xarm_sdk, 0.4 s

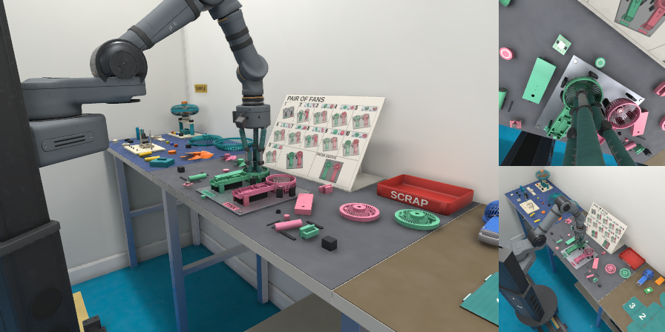R 466 -312 44, -1 0 -100, 68 -73 0, 17. Base. Camera -408 -688 319, 88 40 -26, 40 -91 -3
arm.set_servo_cartesian([465.8, -312.5, 43.7, -179.8, 0.4, 43.1])
arm.set_gripper_position(113)
base.move(0.0, 0.0, 0.0)

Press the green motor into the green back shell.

arm.set_servo_cartesian([466.1, -312.8, 35.2, -179.9, 0.4, 43.0])
arm.set_gripper_position(48)
